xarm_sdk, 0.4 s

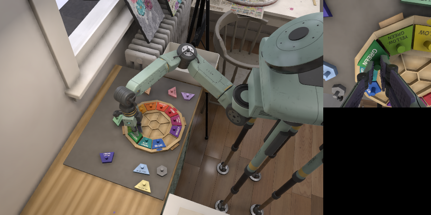R 693 114 75, -17 8 -98, -5 -100 -7, 13. Base. Camera 492 725 1172, 8 -57 -82, -99 -16 2
arm.set_servo_cartesian([692.9, 113.6, 74.9, -175.8, 9.8, -2.1])
arm.set_gripper_position(89)
base.move(0.0, 0.0, 0.0)

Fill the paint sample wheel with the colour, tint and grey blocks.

arm.set_servo_cartesian([690.4, 110.7, 66.1, -176.7, 10.9, -4.2])
arm.set_gripper_position(0)
base.move(-0.2, 0.0, 0.0)
